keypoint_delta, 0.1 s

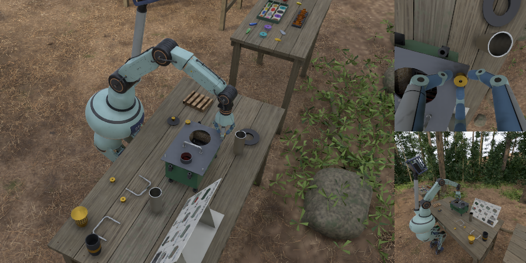R 193 1381 1345, 1 100 1, 78 0 -63, 34, tips 0 -25 146, 22 13 146, -22 13 146. Base. Camera 1575, 3 71 70, 100 -5 0

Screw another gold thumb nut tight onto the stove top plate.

R501500500487500476509500524t500501500i500500500m500499500 B500500500
